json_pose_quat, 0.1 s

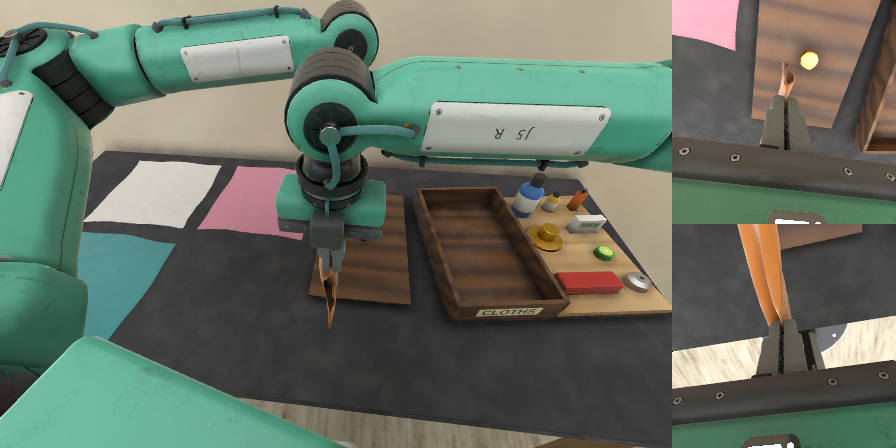R 356 116 199, -1 1 -100, 23 -97 -1, 2. L 547 164 197, 1 0 -100, 22 -98 0, 2. Base. Head 20 46. Camera 132 28 519, 65 24 -72, 34 -94 0
{"right": {"position": [0.356, 0.116, 0.199], "rotation": [0.005, -0.993, -0.115, 0.005], "gripper": 0.002}, "left": {"position": [0.547, 0.164, 0.197], "rotation": [0.000, 0.994, 0.112, 0.004], "gripper": 0.002}, "base": [0.000, 0.000, 0.000], "head": [0.350, 0.800]}

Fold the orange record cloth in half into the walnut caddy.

{"right": {"rotation": [0.004, -0.993, -0.115, 0.005]}, "left": {"rotation": [0.001, 0.994, 0.112, 0.004], "gripper": 0.000}, "base": [0.022, -0.040, 0.000]}
